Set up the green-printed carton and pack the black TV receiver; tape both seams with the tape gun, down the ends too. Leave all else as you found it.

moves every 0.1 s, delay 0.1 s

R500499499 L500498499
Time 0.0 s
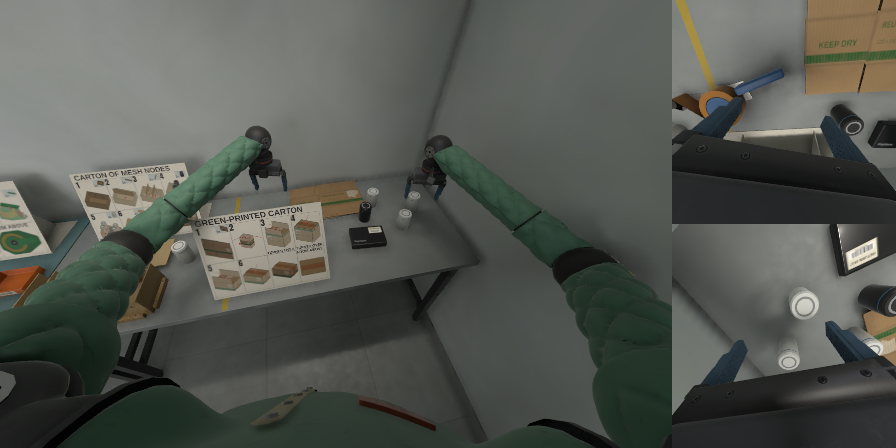C548 R583653426500600500400500508110e641613313 L428649434500600500600500492110e361616329

B499505500
B495516500
B491529500
B488540500
B488543500
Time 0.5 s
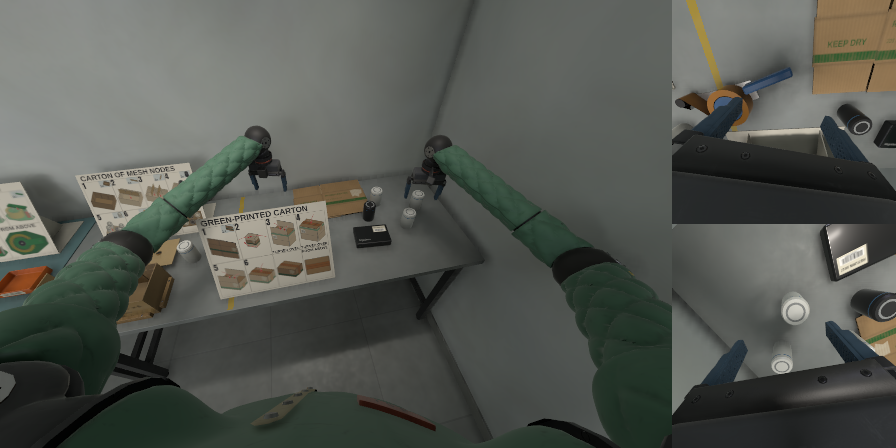C548 R581653425500600500400500508110e638613313 L427648434499600500600501492110e358616328

B489538500
B492527500
hold
hold
hold
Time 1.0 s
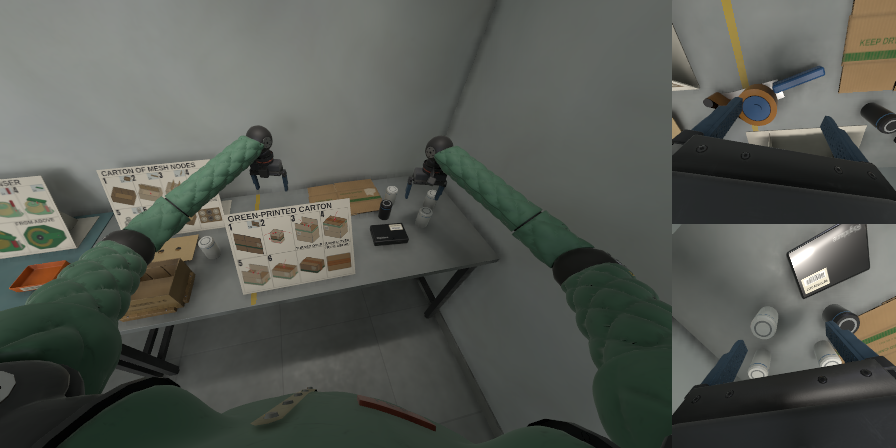C548 R585653426500600500400500508110e643613313 L431649435500600500600500492110e365616330

hold
hold
hold
hold
hold
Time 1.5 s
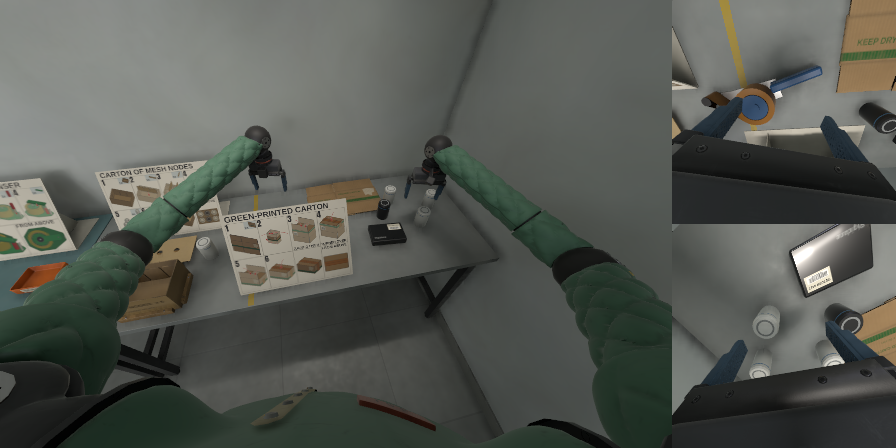C548 R583653426500600500400500508110e641613314 L428649434500600500600500492110e362616329

hold
hold
R501497499500499500460 L501496498500501500460
R500488498500493500460 L501489496501505500460
R500480498500487500460 L503482494501510500460
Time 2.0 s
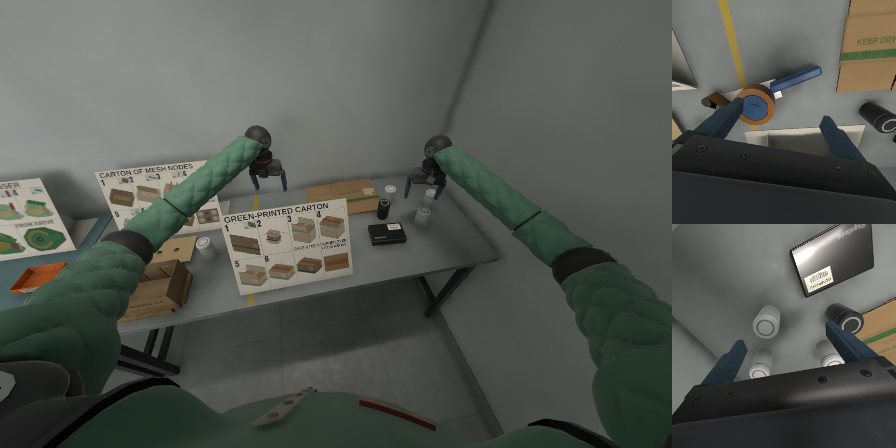C548 R583652426500600500400500505089e640612314 L428647434500600500599500489085e360616328

R501480500499482500460 L509481488502517500460
R501486501499479500474 L515485481503523500474
R502490503499474499500 L521490473504531499500
R503492503498469499500 L525492469503535499500
R503491505498461500500 L524492470503534500500
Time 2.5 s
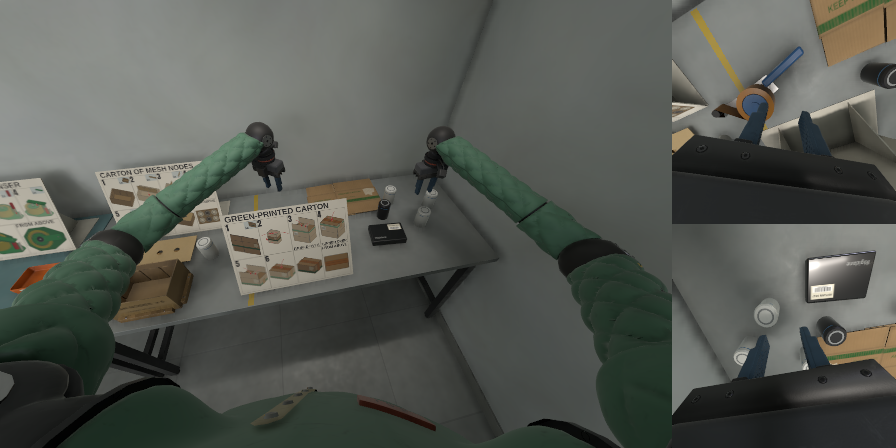C548 R584645427502600498407501463044e642606317 L437641424502600505585501447044e356613326

R504492505498456500500 L522493473503530500500
R505492505498456499500 L521494475503528499500
R504494505498459499500e495484513 L518495477503525499500
R503494505498463499500 L512496485502516499500
R503495504498466500500
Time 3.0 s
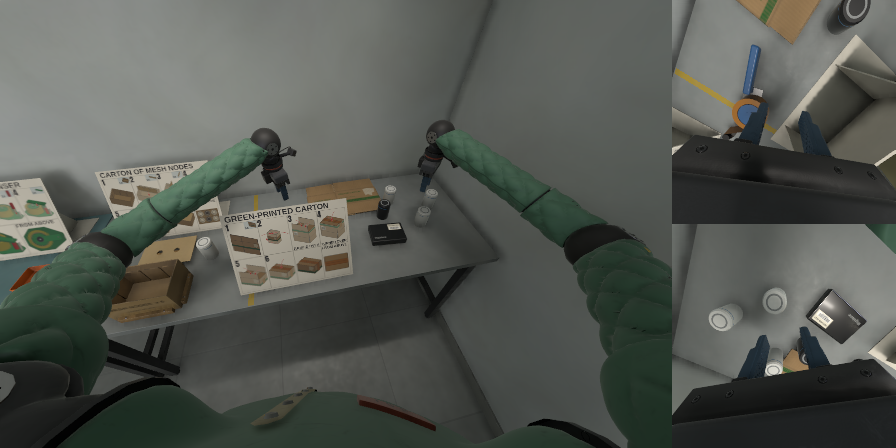C548 R585642431505600496456499410044e642598321 L446639413505599509553505415044e352612324

R503495504498468500500
R504495504499469500500
R504494504499469499500
R503496503499471499500 L500498498
R501496502499480500500
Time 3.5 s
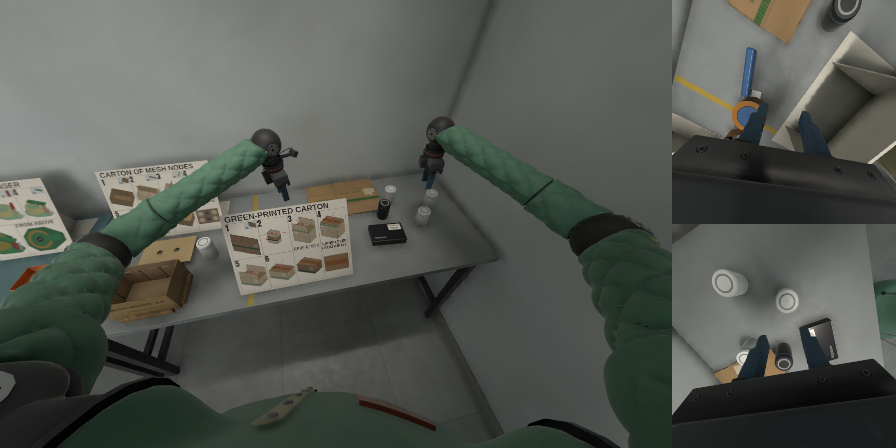C548 R587641433508600497510496401044e643594322 L446639413506599509552505415044e352612324

hold
hold
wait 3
R500498497 L500497498
R500497497
hold
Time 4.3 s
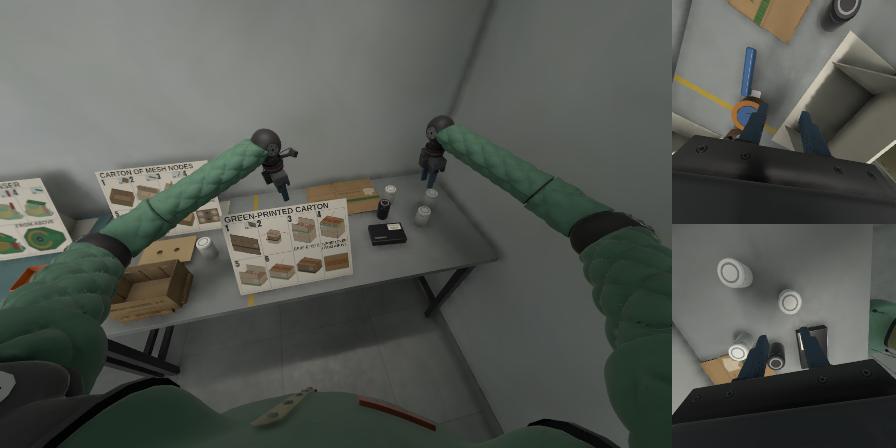C548 R587640433508600497517495402044e643593322 L446638412506599509552504415044e352612324

R500498499
hold
R500498499 L500498499
R500494499e493495506 L500494499e505495505
R500488499e493488506 L500487499e505488505
R500479499e493482506 L500479499e505481505
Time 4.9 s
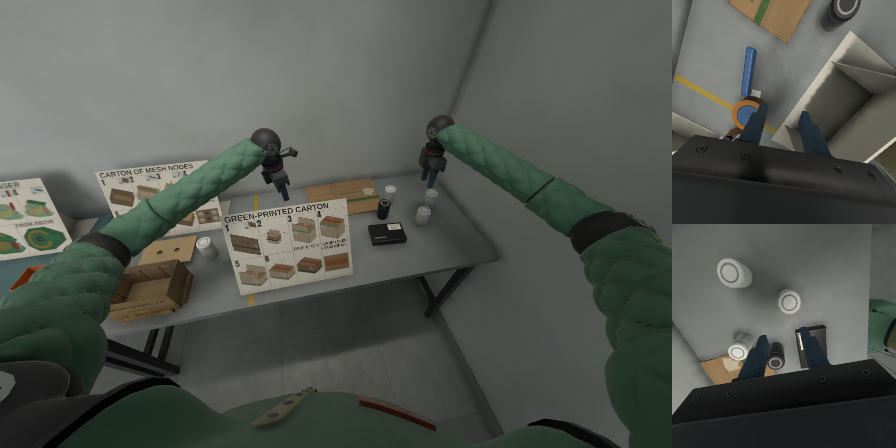C548 R587640433508600497517495402044e643591322 L446638412506599509552504415044e352611324

R500474498e493480506 L500474498e506480505
R500471498e493478506 L500471498e507479506
R500474498e492479506 L500474498e507480506
R500476499e492480506 L501476499e507480505
R500476500e492479506 L500476499e507479505
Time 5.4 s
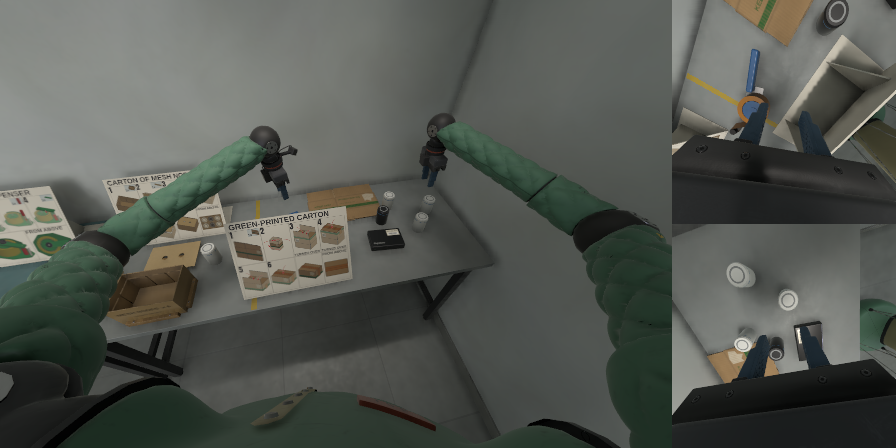C548 R587638433508600497517496402044e643591323 L446636412506599509552504415044e352610324

R500478499e492480506 L500478499e506480505
R500479498e492481506 L500479499e506481504
R500478498e492481506 L500478499e507480505
R500476499e492480506 L500476499e507480505
R500479499e492481506 L500479498e506481504
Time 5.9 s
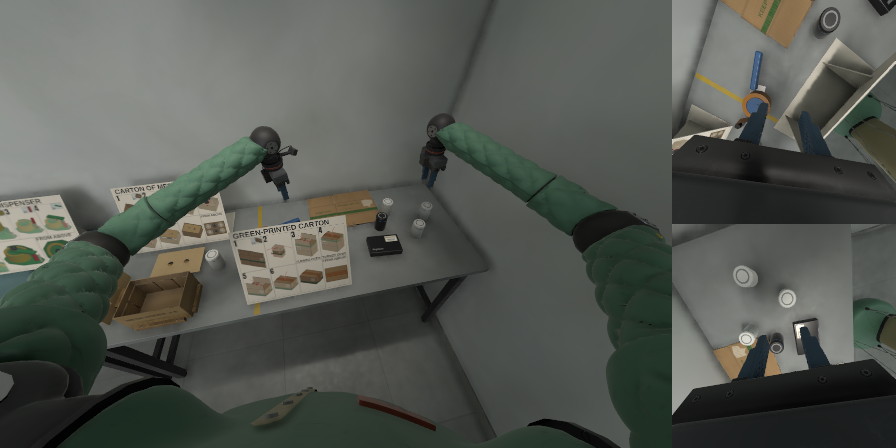C548 R587638433508600497517496402044e643591322 L446637412506599509552504415044e352610324

R500488498e491486506 L500488498e507486503
hold
hold
hold
hold
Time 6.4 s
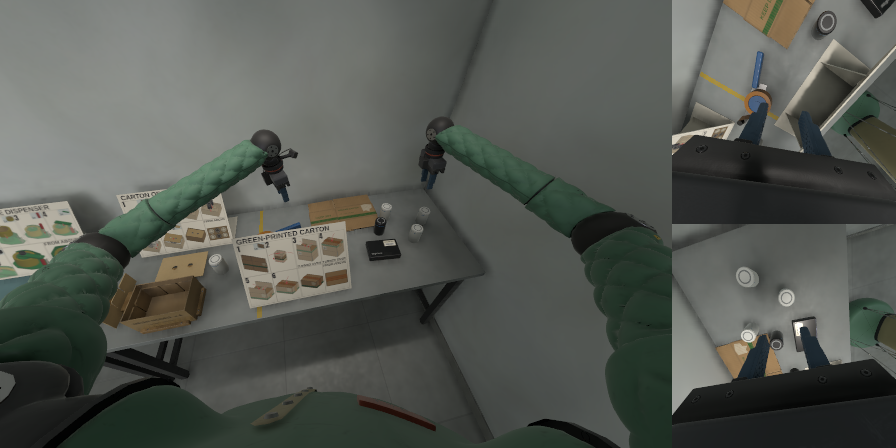C548 R587641433508600497517495402044e643593322 L446639412506599509552504415044e352612324

R500497499
L500497498 B501502500
B503506501
R500498499 B507512501
B512519501
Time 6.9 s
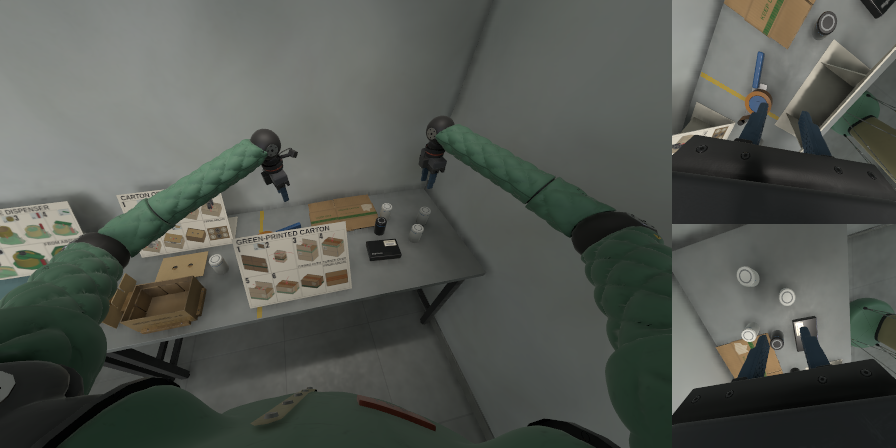C548 R587640433507600497517496402044e641593323 L446638412505599509552505415044e350612325

B516526501
B519532502
B522537502
B524540502
B526543503
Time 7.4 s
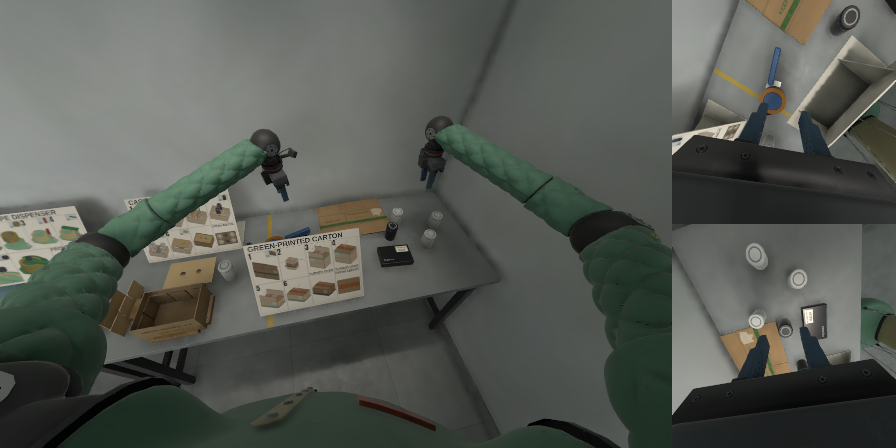C548 R587641433508600497517495402044e640593324 L446639412506599509552504415044e349612325

B527545503
B528546503
B527544503
B526542503
B524540503
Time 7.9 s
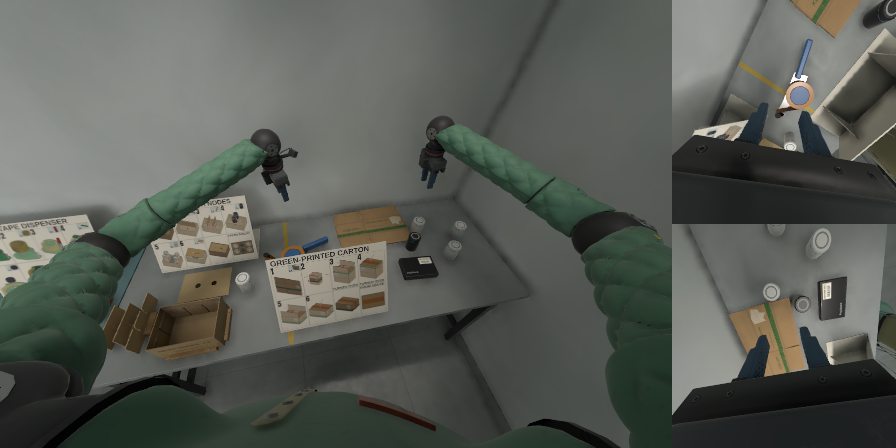C548 R587640433508600497517495402044e641593323 L446639412506599509552504415044e350612325

B521536502
B518530502
B515524501
B510517501
B506510501
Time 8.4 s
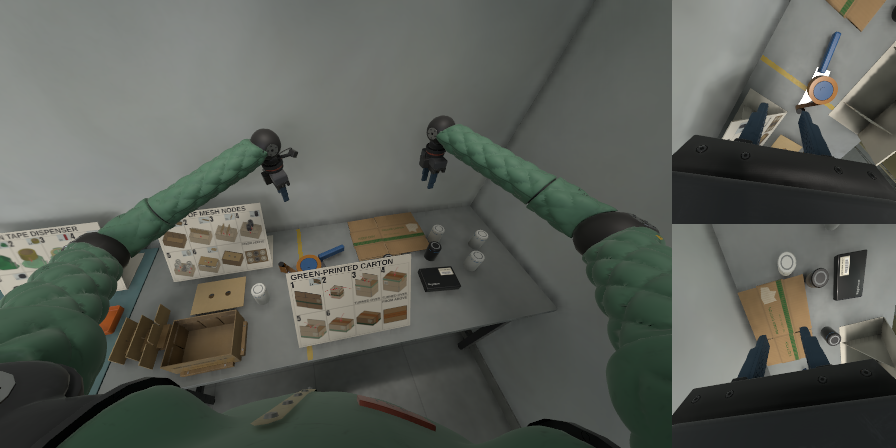C548 R588640432508600497517495402044e644593321 L447639411506599509552504415044e352612323

hold
hold
hold
hold
hold
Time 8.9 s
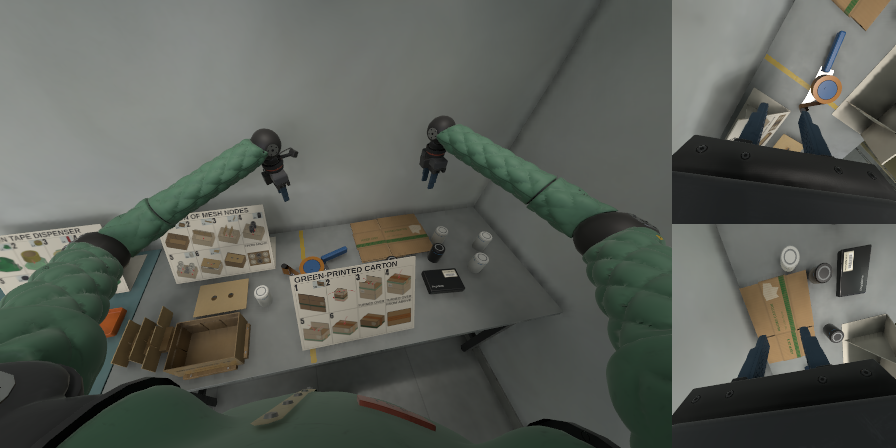C548 R587640433508600497517496402044e643593322 L446638412506599509552505415044e351612324

R510521506 L518516504500503500500
R521543511501499500500 L537531508499505500500
R530557513501499500500 L550541509499507500500
R531556514502499500500 L551540510499507500500
R529553513502499500500 L549538509499507500500
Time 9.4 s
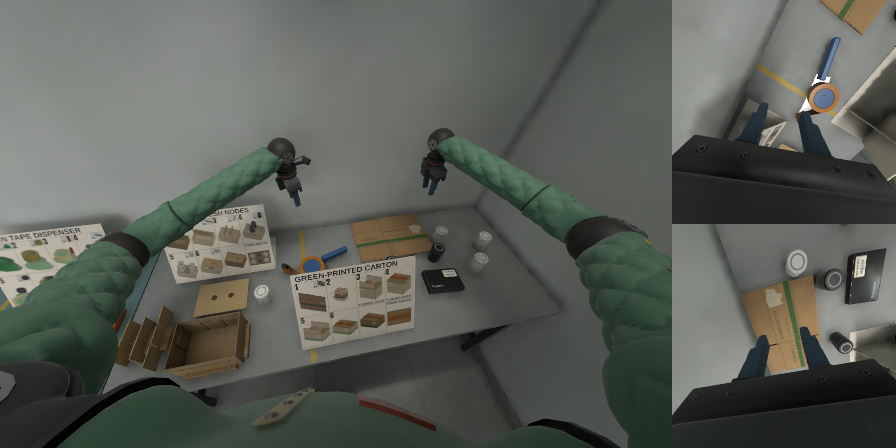C548 R596658437508600497518496402044e641599321 L461651415506600507546503411044e366619330

R527554513502498499500 L548538508500507500500
R526552513502498499500e476515512 L545538508500507500500
R525552512 L546539508500507500500
R523549512502499500500 L547539510499506500500
R518545510 L546539510499506500500
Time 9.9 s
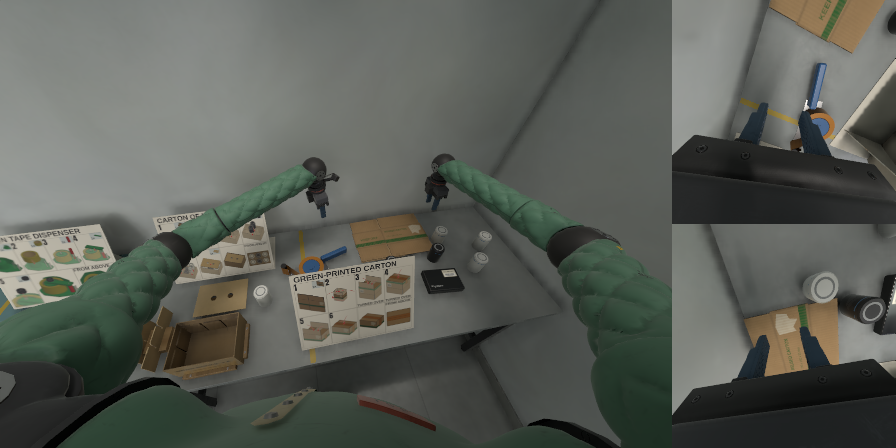C548 R609686445508600499520498402044e633607323 L485672421507600504535502406044e387628337

R514542507502499499500 L546539509500507500500
R508541503 L544538508500507499500
R503540500 L540535507500506499500
R500536499 L531533507500505500500
R498535498 L523534505
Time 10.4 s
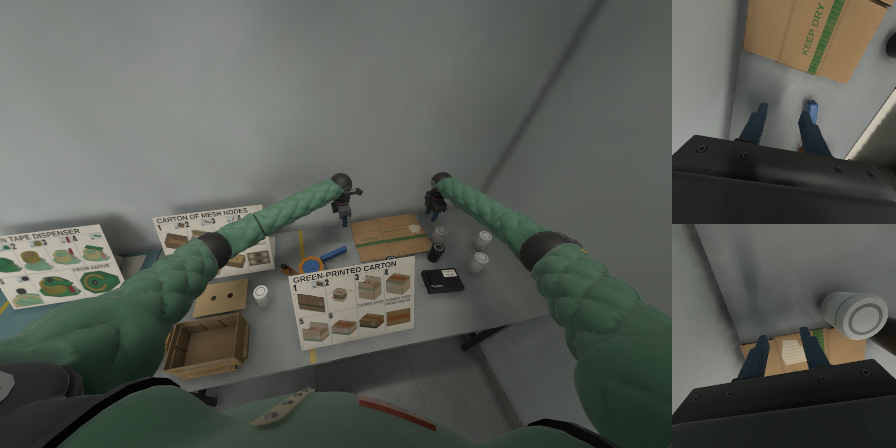C548 R614708448508600501521500402044e622615325 L507692425507600502524500403044e409633341

R499532498 L515537503500502500500e534505503
R499519498 L507537500
L503537500
L500536499
L499532498
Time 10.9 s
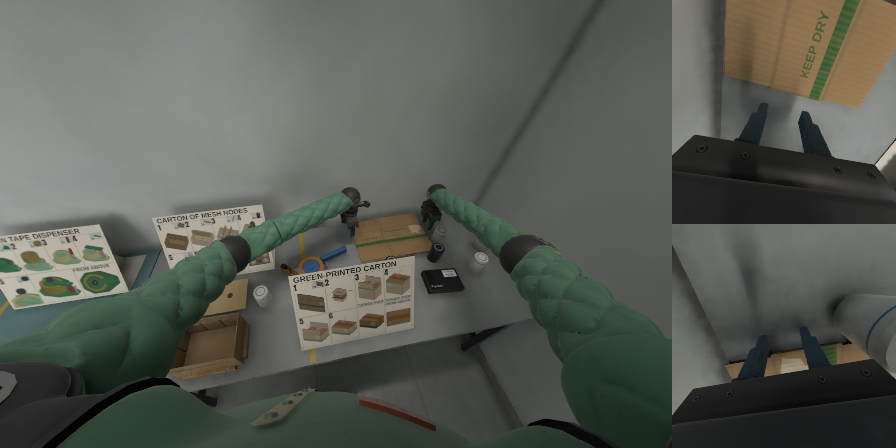C548 R614720447509600501521500402044e617618327 L514712427507600501521499402044e419637339

L499519498
L499506499
hold
hold
hold
hold
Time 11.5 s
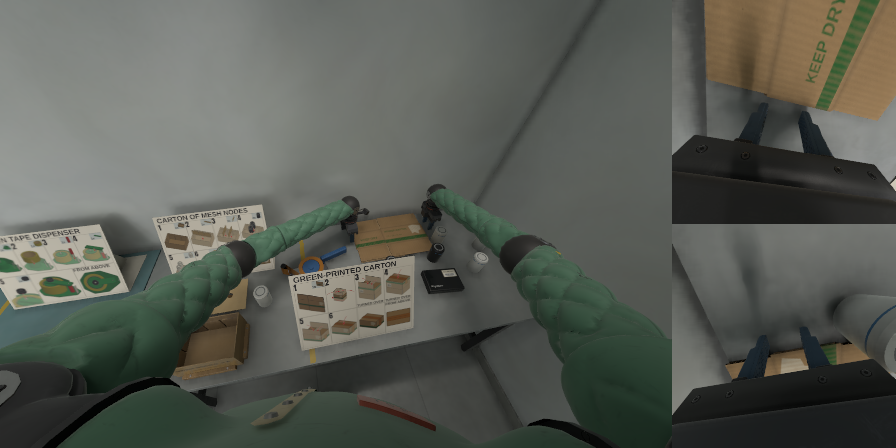C548 R614720448509600502521500402044e617618327 L514719427507600501521500402044e420639338

L498498500
hold
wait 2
R499498499 L499499498
R499500500 L499501497
R499501500 L499503497
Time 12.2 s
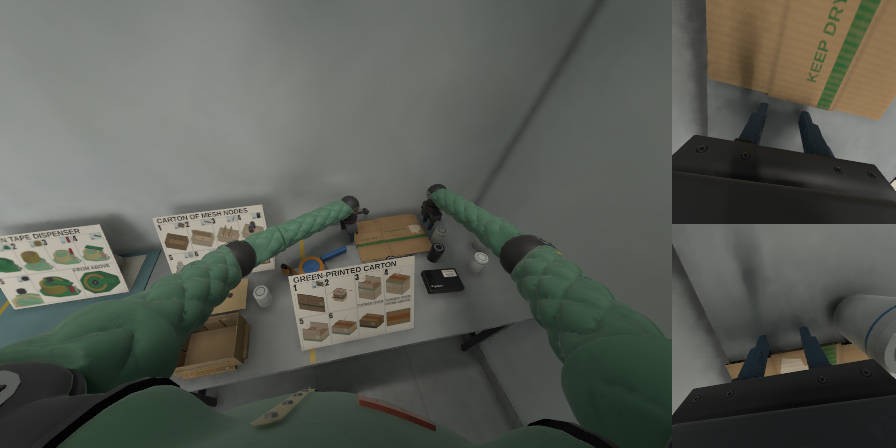C548 R615720448509600502521500402044e616618327 L513720427507600501521500402044e420639338

R499502499 L499504498
R499502498 L499504499
R498503498 L500504499
R498502498 L500504498
R498502498 L500503498
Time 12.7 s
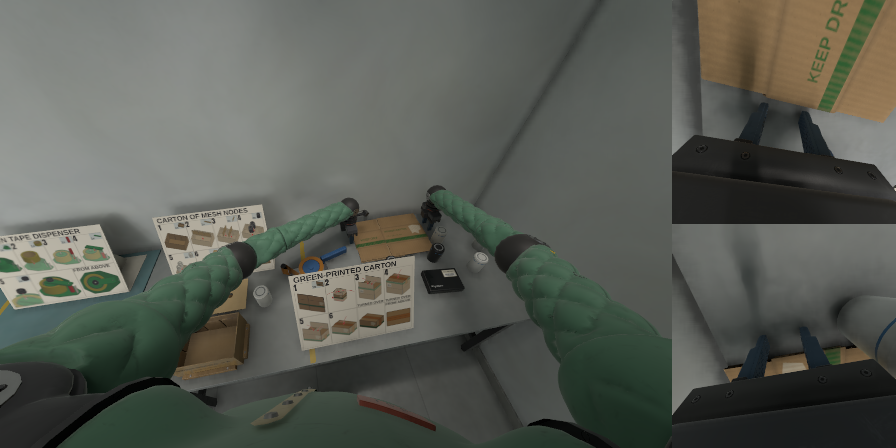C548 R615723448508600502521500402044e613619328 L513722427507600501521500402044e421640338

R500502497 L499503499
R498496498 L499498498
L499498499
hold
hold
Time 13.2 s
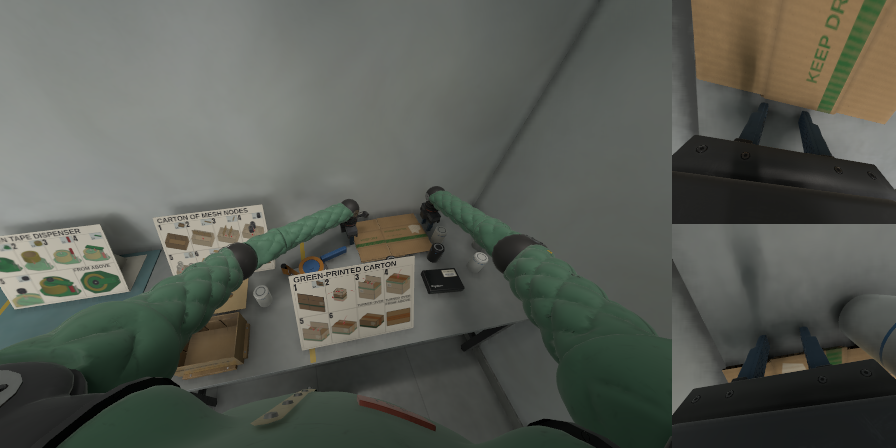C548 R614723449509600502521500402044e613619329 L513723427507600501521500402044e421640338

hold
hold
hold
R497497497 L501498500
R495497496 L504497500501501500500
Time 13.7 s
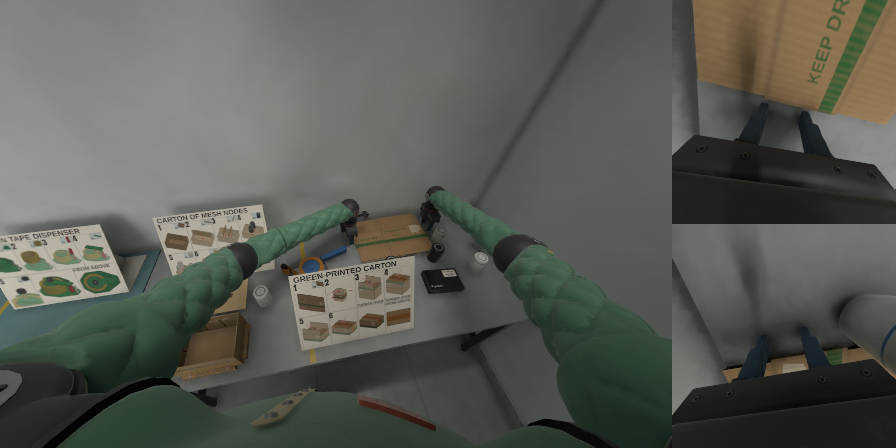C548 R614723448509600502521500402044e613619328 L513723426507600501521500402044e421640338

R494497496501500500500 L506497500
R493497497 L505498500
R493497498 L505499500
R493497498 L504498500
R493497497 L504498500
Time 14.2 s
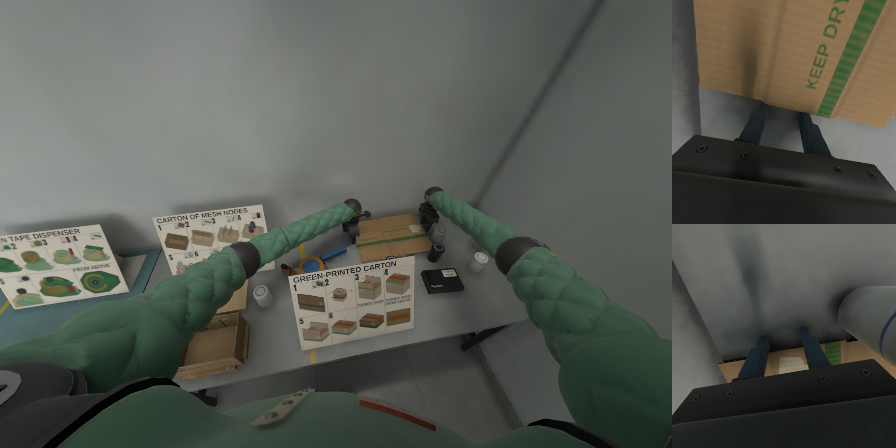C548 R612723448509600502521500402044e614620327 L516723427507600502520501402044e424640338

R493497497 L504498500
R492498498 L506498500
R491497498
R491495498500499500500 L506498500
R491491498500499498500 L506498500500500497500
